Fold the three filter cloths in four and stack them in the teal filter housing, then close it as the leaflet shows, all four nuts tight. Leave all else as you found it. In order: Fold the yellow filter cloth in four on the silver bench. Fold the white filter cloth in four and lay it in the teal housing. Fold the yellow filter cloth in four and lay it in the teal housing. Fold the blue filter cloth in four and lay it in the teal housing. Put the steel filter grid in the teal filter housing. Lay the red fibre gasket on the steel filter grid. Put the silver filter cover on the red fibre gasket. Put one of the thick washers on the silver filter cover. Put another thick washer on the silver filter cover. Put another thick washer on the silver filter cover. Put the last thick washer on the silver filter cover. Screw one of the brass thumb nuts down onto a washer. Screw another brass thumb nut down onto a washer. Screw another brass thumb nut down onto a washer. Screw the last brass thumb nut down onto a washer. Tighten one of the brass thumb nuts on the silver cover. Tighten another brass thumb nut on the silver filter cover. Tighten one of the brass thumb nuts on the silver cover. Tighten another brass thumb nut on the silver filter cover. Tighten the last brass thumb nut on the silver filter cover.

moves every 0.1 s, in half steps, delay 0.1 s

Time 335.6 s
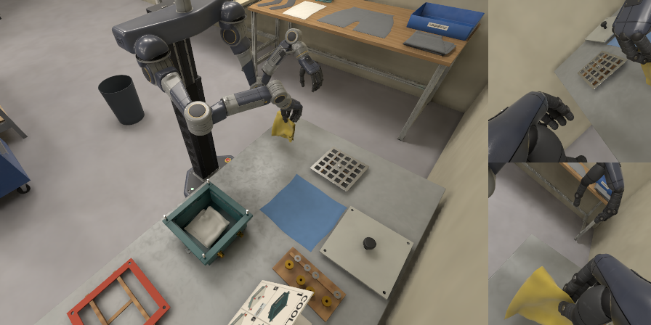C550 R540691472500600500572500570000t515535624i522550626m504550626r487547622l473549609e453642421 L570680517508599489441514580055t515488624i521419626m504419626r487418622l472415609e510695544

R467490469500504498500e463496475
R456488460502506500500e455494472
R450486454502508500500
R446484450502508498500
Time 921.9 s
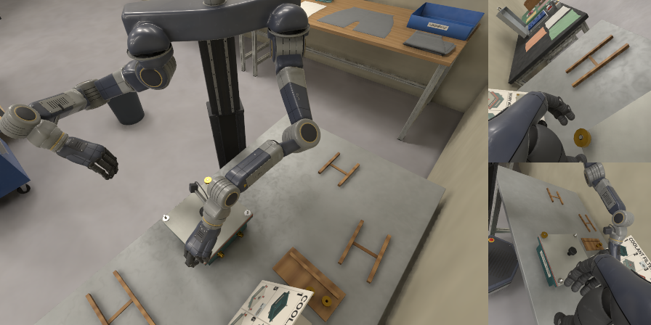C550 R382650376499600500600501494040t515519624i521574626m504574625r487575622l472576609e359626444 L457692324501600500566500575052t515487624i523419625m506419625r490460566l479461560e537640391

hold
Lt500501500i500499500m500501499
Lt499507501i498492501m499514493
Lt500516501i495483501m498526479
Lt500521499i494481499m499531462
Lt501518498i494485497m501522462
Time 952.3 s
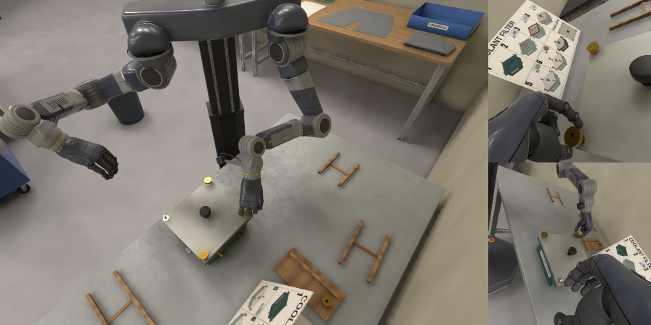C550 R382650376499600500600501494040t515519624i521574626m504574625r487575622l472576609e359626443 L492698361500600500510500600005t499467624i531440625m506456569r490458562l478460556e559665430

Lt511509500i490492500
Lt517508500i484492500
Lt515504499i486496499
Lt509498499i492503499
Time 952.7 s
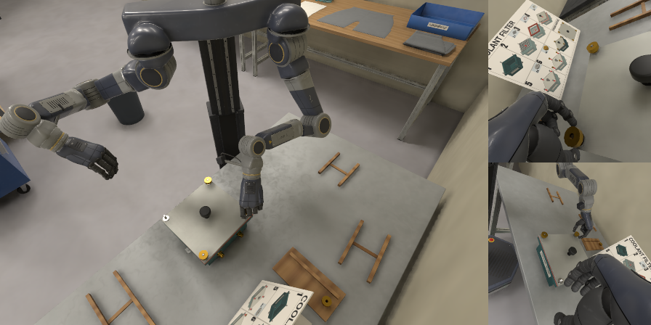C550 R382650376499600500600501494040t515519624i521574626m504574625r487575622l472576609e359626443 L492699361500600500510500599018t511476624i520430625m506456569r490458562l478460556e559665431

Lt503491498i498510498
Lt501486498i501514498
Lt498488498i502513498
Lt497488498i502512497
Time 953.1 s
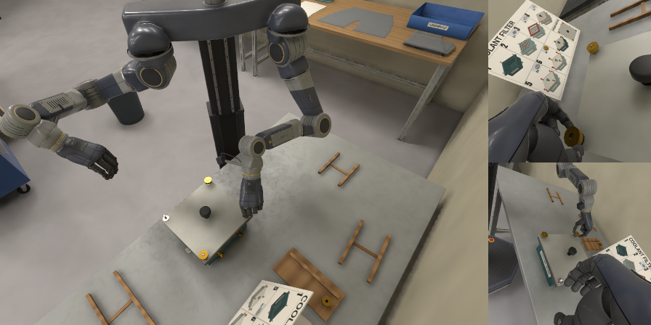C550 R382650376499600500600501494040t515519624i521574626m504574625r487575622l472576609e359626443 L492699361500600500510500599013t516473624i515434625m506456569r490458562l478460556e559665431

Lt497488497i503512496
Lt496487497i504513496
Lt495486497i505513496
Lt495485497i505514496
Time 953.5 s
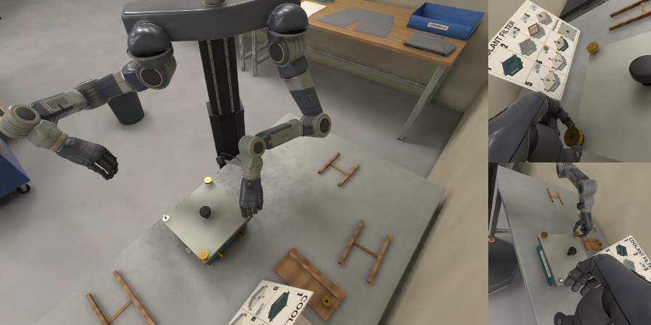C550 R382650376499600500600501494040t515519624i521574626m504574625r487575622l472576609e359626443 L492698361500600500510500599013t513473624i518435625m506456569r490458562l478460556e559665430

Lt496484497i504514496
Lt498483498i502515497
hold
Lt496497500i503503500
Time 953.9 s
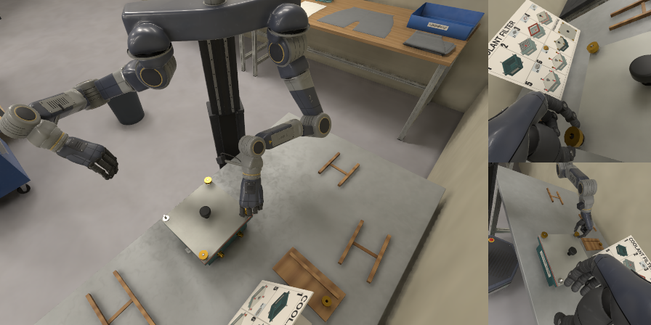C550 R382650376499600500600501494040t515519624i521574626m504574625r487575622l472576609e359626443 L492698361500600500510500600006t503468624i528439625m506456569r490458562l478460556e559665430

Lt496500500i505500499
Lt496502500i505499499
L502500502t500504500i501496500
Lt507508500i493492500
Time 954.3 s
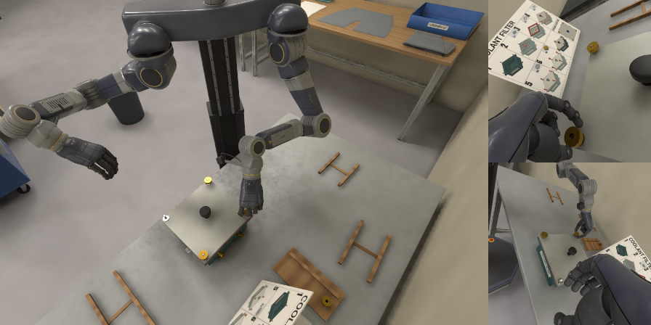C550 R382650375499600500600501494040t515519624i521574626m504574625r487575622l472576609e359626443 L492699361500600500510500599006t498468624i533439625m506456569r490458562l478460556e559665431

Lt515509500i486492500
Lt517507500i484494500
Lt512501499i490500500
Lt505493499i496507499
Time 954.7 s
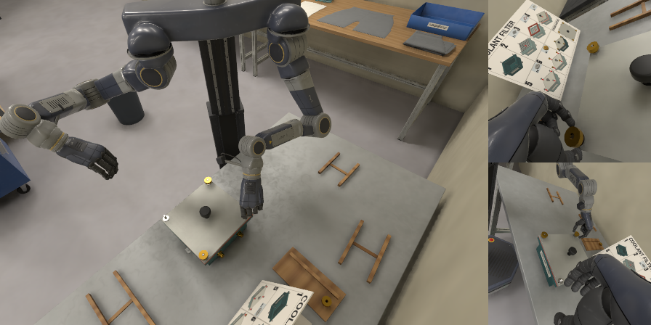C550 R382650376499600500600501494040t515519624i521574626m504574625r487575622l472576609e359626443 L492699361500600500510500599020t514477624i517430625m506456569r490458562l478460556e559665431

Lt501487498i500513498
Lt500486497i501513497
Lt498488497i502512497
Lt497488497i503512497
Lt496488497i504512496
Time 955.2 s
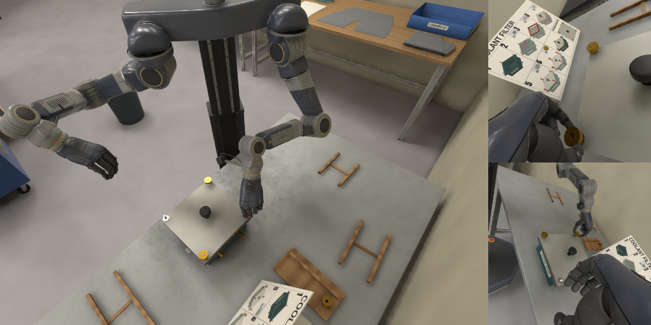C550 R382650376499600500600501494040t515519624i521574626m504574625r487575622l472576609e359626443 L492699361500600500510500599013t516473624i515434625m506456569r490458562l478460556e559665431

Lt495487497i505513496
Lt495485497i505513496
Lt496484498i504514497
Lt498483498i503514497
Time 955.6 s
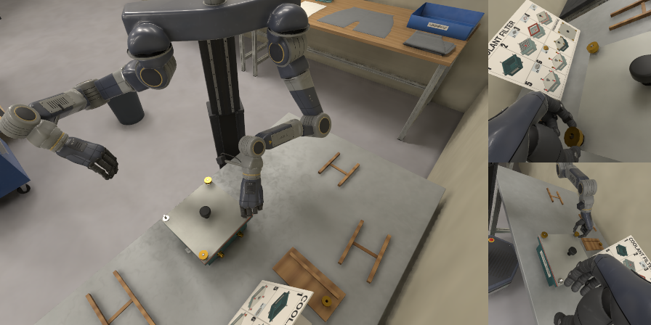C550 R382650375499600500600501494040t515519624i521574626m504574625r487575622l472576609e359626443 L492699361500600500510500599012t510472624i522436625m506456569r490458562l478460556e559665431

Lt500484498i501514497
Lt502484498i499514496
Lt496499500i503501500
Lt495502500i504498500
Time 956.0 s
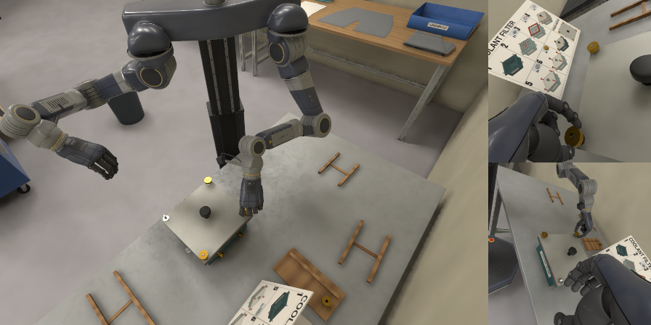C550 R382650376499600500600501494040t515519624i521574626m504574625r487575622l472576609e359626443 L492698361500600500510500600004t502467624i530441625m506456569r490458562l478460556e559665431

Lt497504500i502496500
Lt504507500i496493500
Lt512508500i488491500
Lt517507500i484493500
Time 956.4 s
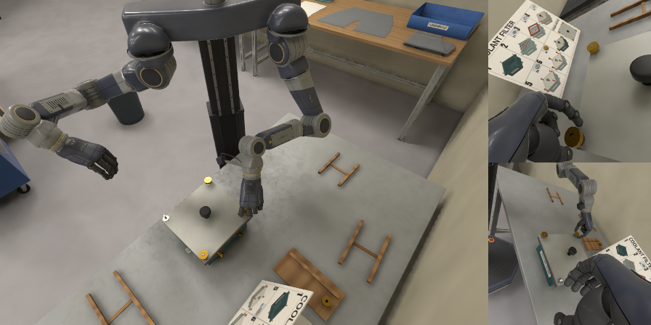C550 R382650375499600500600501494040t515519624i521574626m504574625r487575622l472576609e359626443 L492699361500600500510500599010t499471624i532437625m506456569r490458562l478460556e559665430

Lt514503499i487498499
Lt508497499i494504499
Lt503490498i499511498
Lt501486498i502514498
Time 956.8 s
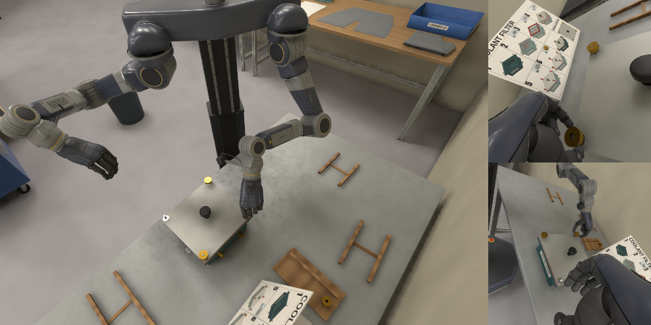C550 R382650376499600500600501494040t515519624i521574626m504574625r487575622l472576609e359626443 L492699361500600500510500599017t516476624i515432624m506456569r490458562l478460556e559665431

Lt498487498
Lt497488497i502512497
Lt497487497i503512496
Lt496487497i505513496
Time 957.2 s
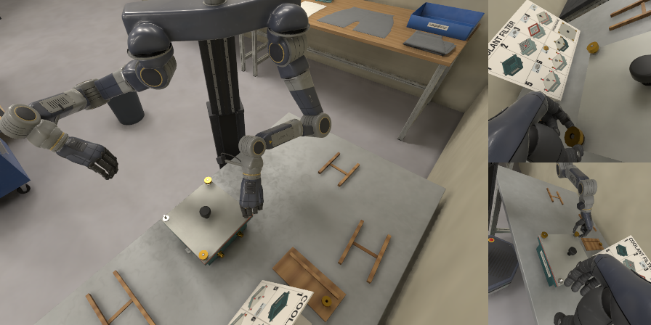C550 R382650376499600500600501494040t515519624i521574626m504574625r487575622l472576609e359626443 L492698361500600500510500599013t515473624i516434625m506456569r490458562l478460556e559665431

Lt495486497i505513496
Lt495484497i504514496
Lt497483498i503514497
Lt499483498i502515497
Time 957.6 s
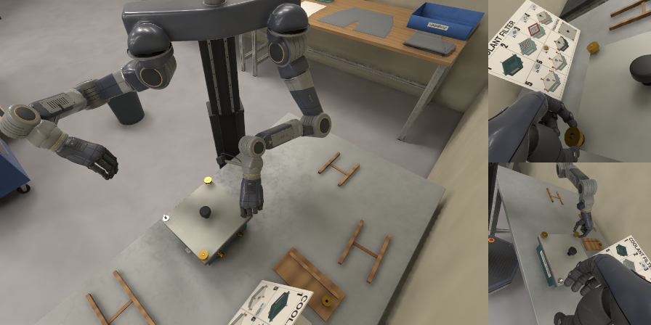C550 R382650376499600500600501494040t515519624i521574626m504574625r487575622l472576609e359626443 L492699361500600500510500600011t508472624i523436625m506456569r490458562l478460556e559665430

Lt501484498
Lt496497500i503502500
Lt495501500i504499500
Lt497502500i504498500
